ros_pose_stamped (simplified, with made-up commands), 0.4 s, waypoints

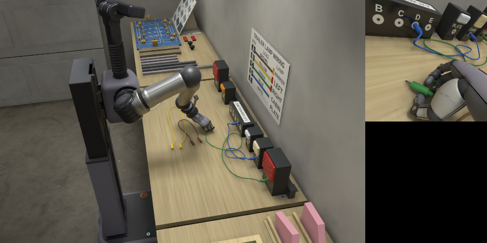R 445 3 822, 32 22 -92, 58 -81 0, 12, tips 14 22 91, 15 57 92, 5 37 62, -9 34 56. Base. Camera 112 -1310 1845, 12 80 -59, 98 -18 -4
pose: {position: {x: 0.4451, y: 0.0031, z: 0.8218}, orientation: {x: -0.933, y: -0.300, z: -0.190, w: 0.059}}
gripper: {position: 0.0123}
thumb: {thumb_x: 0.0143, thumb_y: 0.0219, thumb_z: 0.0909}
index: {index_x: 0.0147, index_y: 0.0566, index_z: 0.0919}
middle: {middle_x: 0.0049, middle_y: 0.0368, middle_z: 0.0622}
ring: {ring_x: -0.0087, ring_y: 0.0337, ring_z: 0.0556}
base: {forward: 0.0000, left: 0.0000, turn_left: 0.000}

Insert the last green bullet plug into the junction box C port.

pose: {position: {x: 0.4459, y: 0.0058, z: 0.8237}, orientation: {x: -0.942, y: -0.274, z: -0.187, w: 0.053}}
gripper: {position: 0.0121}
thumb: {thumb_x: 0.0143, thumb_y: 0.0219, thumb_z: 0.0910}
index: {index_x: 0.0146, index_y: 0.0567, index_z: 0.0919}
middle: {middle_x: 0.0059, middle_y: 0.0368, middle_z: 0.0621}
ring: {ring_x: -0.0087, ring_y: 0.0338, ring_z: 0.0556}
base: {forward: 0.0000, left: 0.0001, turn_left: 0.000}
